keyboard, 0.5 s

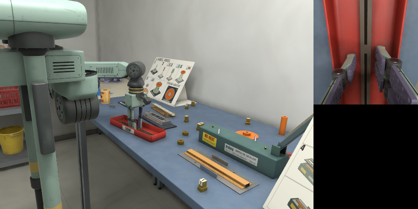R -83 372 993, 0 100 0, -71 0 -70, 30. Base. Camera 1246, 1 27 96, 100 -2 0

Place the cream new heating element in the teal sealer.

> d3 r84 w4 e2 z4
